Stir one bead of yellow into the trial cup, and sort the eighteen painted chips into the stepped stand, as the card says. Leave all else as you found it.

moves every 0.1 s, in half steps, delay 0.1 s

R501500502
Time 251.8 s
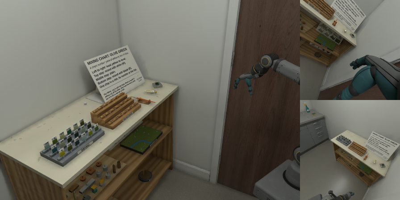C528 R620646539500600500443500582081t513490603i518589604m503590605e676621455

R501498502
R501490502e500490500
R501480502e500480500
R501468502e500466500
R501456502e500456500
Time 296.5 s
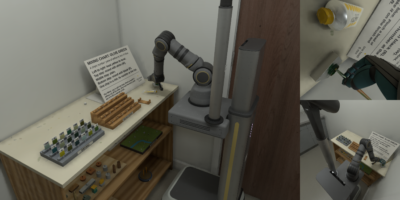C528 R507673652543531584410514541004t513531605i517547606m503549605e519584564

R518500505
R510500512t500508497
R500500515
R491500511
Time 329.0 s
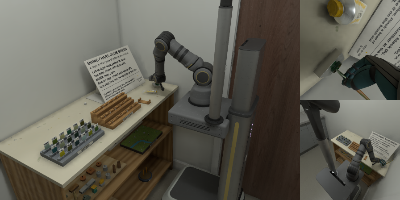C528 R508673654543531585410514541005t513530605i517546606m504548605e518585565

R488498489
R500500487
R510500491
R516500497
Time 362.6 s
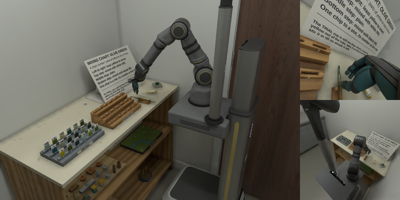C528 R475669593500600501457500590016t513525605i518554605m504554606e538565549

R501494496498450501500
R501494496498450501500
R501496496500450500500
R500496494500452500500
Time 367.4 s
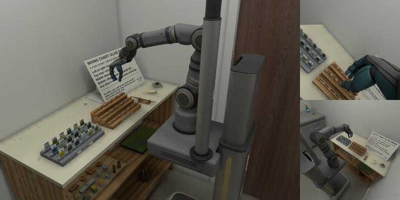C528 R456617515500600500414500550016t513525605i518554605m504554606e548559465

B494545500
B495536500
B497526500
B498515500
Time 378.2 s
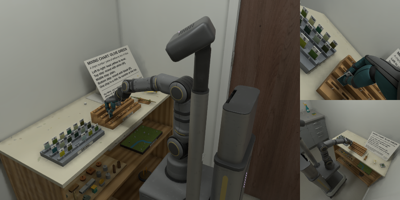C528 R445667524487599508414485549000t513536604i518544605m504544605e531604459

R500520500
R500518500
R501518502
R501518502
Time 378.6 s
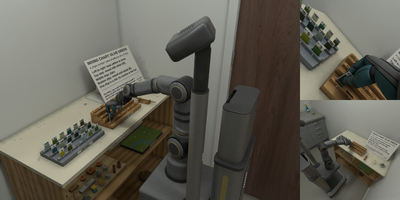C528 R445671524486599509414484549000t513536604i518544605m504544605e531604460

R501514502
hold
hold
hold
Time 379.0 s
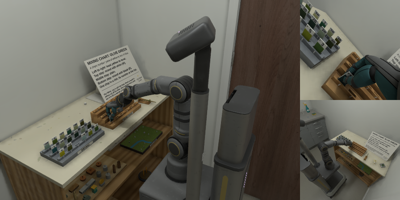C528 R445673524486599509414484549000t513536604i518544605m504544605e530604461

hold
R498506501
R498510501t502525487i498483491m501490494
Rt500509497i499494498m500496499
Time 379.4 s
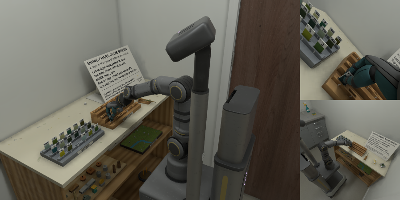C528 R445673524486599509414484549000t513536604i518544605m504544605e530604461

Rt500499500i500501500m499500500
Rt500499500i500501500m499501500
Rt500499499i500502499m500502499
R501500502t500499499i500502499m500503499
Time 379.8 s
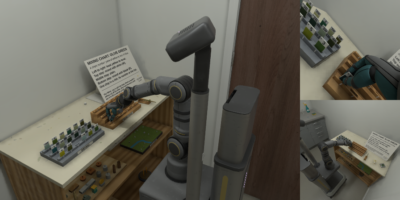C528 R445674524487599509414484549000t513533605i518546605m504546606e530604461

Rt500495500i500506500m500506500
Rt500491500i500508500m500507500
Rt500493500i500506500
Rt500496500i500503500
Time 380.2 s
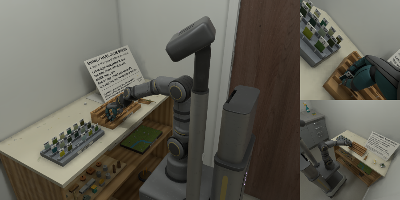C528 R445674524487599509414484549012t513527604i518552605m504552605e530604461

hold
hold
R498482501
R498460501
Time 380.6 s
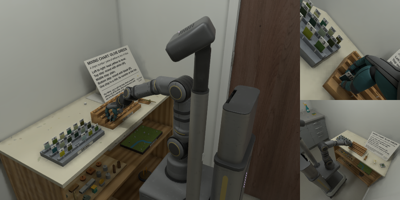C528 R445674524487599509414484549017t513525604i518554605m504554605e530604461

R498432499
R493416496
R475410478
R450416459
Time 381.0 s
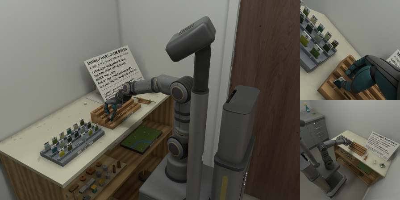C528 R445664523486599509414484549017t513525604i518554605m504554605e532604458

R427446439498502499500
R410478425497502497500
R402506417
R398518414498502499500
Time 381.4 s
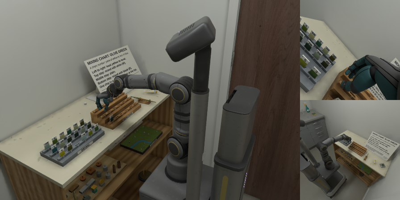C528 R433656514488599508414486550017t513525604i518554605m504554605e528604460

R400524411498502499500
R400524413498502499500
R410524423498500499500
R424526435498500499500
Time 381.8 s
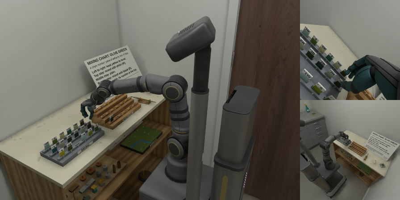C528 R417659500490599507415488551017t513525604i518554605m504554605e519606466

R441528451
R457530463
R475522478
hold
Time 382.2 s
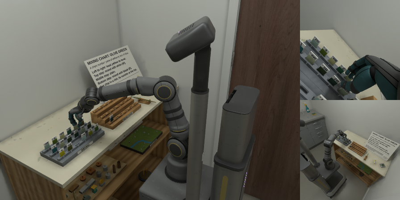C528 R407664491491599506415489551017t513525604i518554605m504554605e512608469

hold
hold
hold
hold
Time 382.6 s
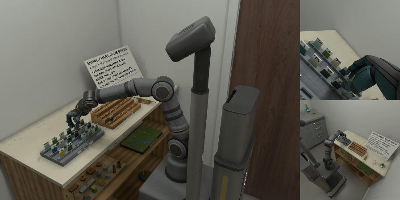C528 R407665491490599506415488551017t513525604i518554605m504554605e512608469

hold
hold
R501500504
hold
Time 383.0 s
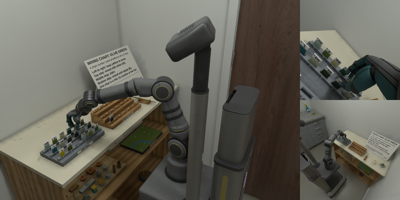C528 R407665491490599506415488551017t513525604i518554605m504554605e512608469

hold
hold
hold
R500518500
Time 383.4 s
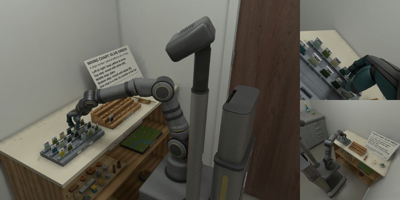C528 R407665491490599506415488551017t513525604i518554605m504554605e512608469

R502536499
R502550501
R501550502
R501536502
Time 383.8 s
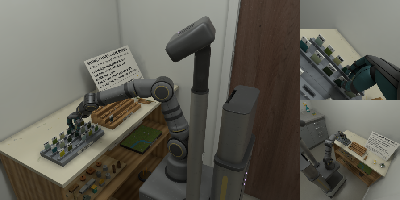C528 R407670491490599506415488551017t513525604i518554605m504554605e511608470

hold
hold
Rt500502500i500499500m500497500
Rt500504500i500496500m500495500
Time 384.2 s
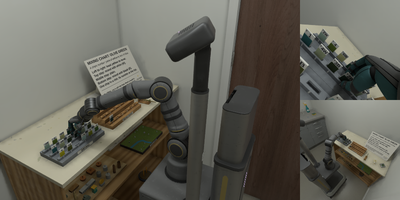C528 R407674491490599506414488551017t513525604i518554605m504554605e510608470

hold
Rt500504500i500496500m500495500
Rt500503500i500496500m499495500
Rt500503500i500496500m499495500
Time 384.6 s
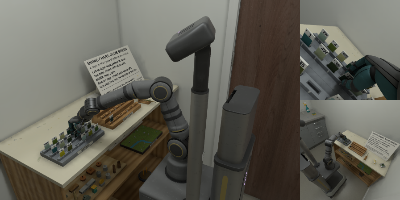C528 R407674491490599506415488551007t513529604i518550605m504548605e510608470

Rt500504500i500496500m500495500
Ri500496500m500496500
Ri500495500m500499499
Rt500505498i499496499m500497498
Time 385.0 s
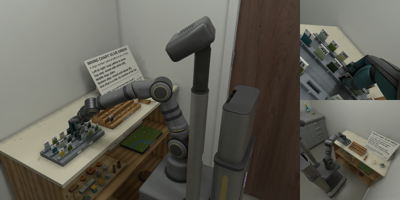C528 R407674491490599506415488551000t513532605i518545605m503544606e510608470

Rt502518492i499490495m501493496
Rt504529484i498483490m501488494
Rt505532481i498481488m501487493
Rt504530482
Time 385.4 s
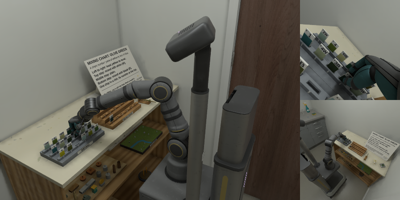C528 R407674491490599506415488551000t513534603i518543605m505543605e510608470

hold
hold
R500478500
R500456500
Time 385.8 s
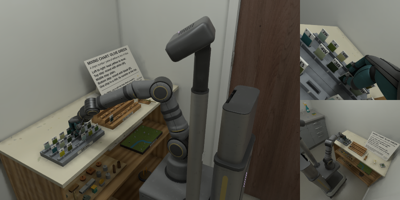C528 R407674491490599506415488551000t513535603i518543604m504543605e510608470

R501422502
R504402505
R518386519
R536388537
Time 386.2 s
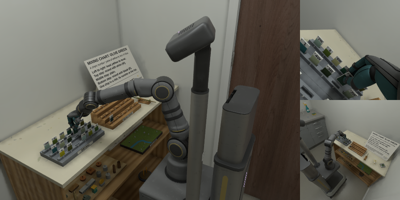C528 R407662491490599506415488551000t513535603i518544604m504543605e513607469

R563416562
R583450581
R596482596
R602500601
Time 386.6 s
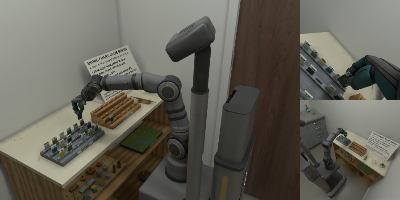C528 R417649501490599506414488550000t513535603i518544604m504543605e522605465

R602508603
R602512603
R604514602500502500500
R602522601t504529483m501486492
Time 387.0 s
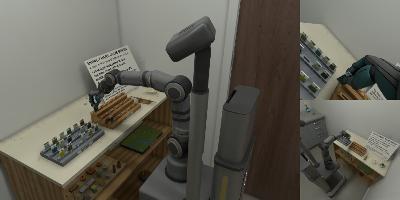C528 R431650515490599506415488551000t513535603i518544604m504543605e527604461

R593544593
R578568579500500500500
R554580555
R531576532
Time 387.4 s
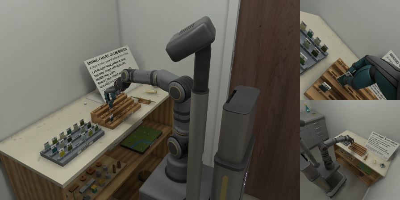C528 R448658531489599506415488551000t513535603i518544604m502542605e530604461

R515552514
R506528505
hold
hold
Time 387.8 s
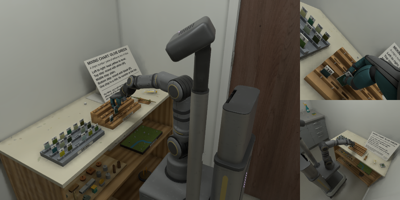C528 R451666534489599506415488551000t514535603i518544604m502542605e529604462

hold
hold
hold
R498500501
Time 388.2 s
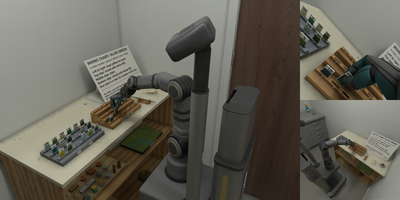C528 R451666534489599506415488551000t514535603i518544604m502542605e529604462

R496500501
hold
hold
hold
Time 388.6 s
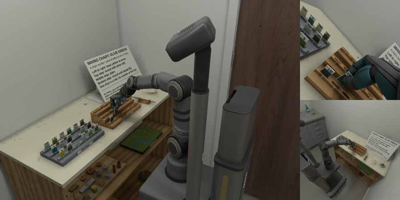C528 R451666534489599506415488551000t514535603i518544604m502542605e529604463

Rt503529483
hold
R500502500500498500500
R502508499504486501500
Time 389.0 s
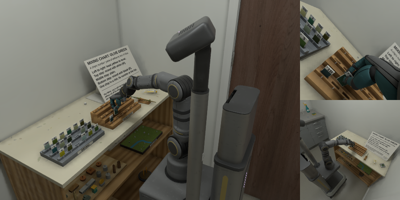C528 R451666534489599506415488551000t513535603i518544604m502542605e529604463

R502516501507476502500
R502520501507476502500
R501520502
R501518502502494501500
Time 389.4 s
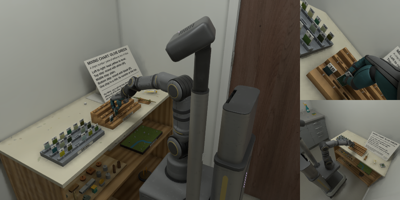C528 R451668534488599508410486541000t513535603i518544604m502542605e529604464

R499516502
R500518500
R500518500
R500514500t502529484i498480489m502487492
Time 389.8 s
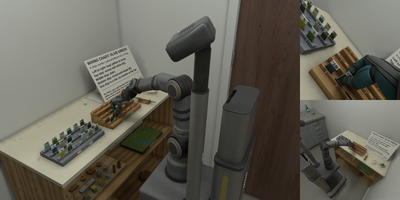C528 R451671534487599509410485540000t513535603i518544604m502542605e528604464

hold
hold
hold
R501506502
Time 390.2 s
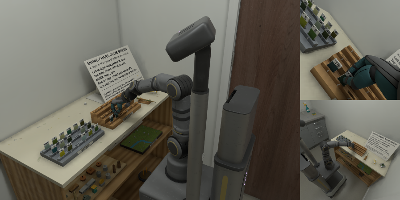C528 R451673534487599509410485540000t513535603i517544605m504542605e528604465

R501510502t501523489i499485492m500490494
Rt500508497i500495498m500496498
Rt500499500i500501500m499500500
Ri500502500m498501500
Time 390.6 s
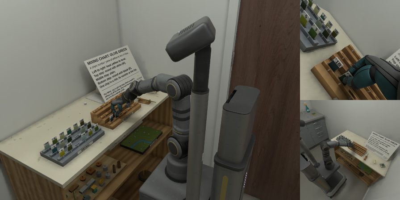C528 R451674534487599509410485540000t514534604i518544605m505543605e528604465

Rt500499500i500502500m500502500
Rt500498500i500502500m500503500
Rt500494500i500505500m500508500
Rt499492500i500507500m499509499
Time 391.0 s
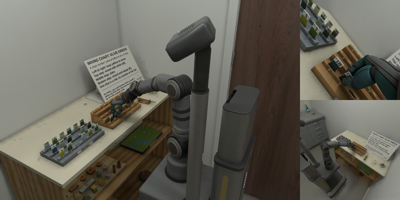C528 R451674534487599509410485540003t513531604i518547605m504546606e528604465

Rt499495500i500505500
hold
hold
Rm500500501
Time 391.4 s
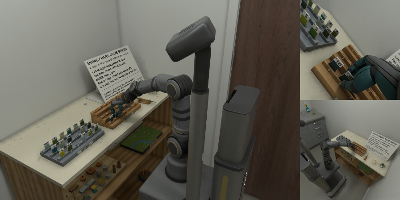C528 R451674534487599509410485540015t513526604i518553605m503554605e528604465

hold
hold
R498482501
R498460501
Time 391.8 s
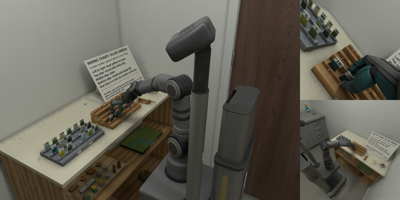C528 R451674534487599509410485540016t513525604i518553605m503554606e528604465

R498432499
R492416494
R476408476
R455414455498502501500
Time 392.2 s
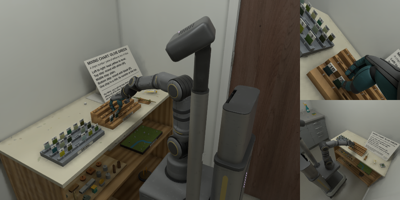C528 R450663533487599509410485540015t512525604i518553605m503554606e530604462

R435440430498504499500
R419472414498506499500
R411498406498508499500
R408510403498508499500
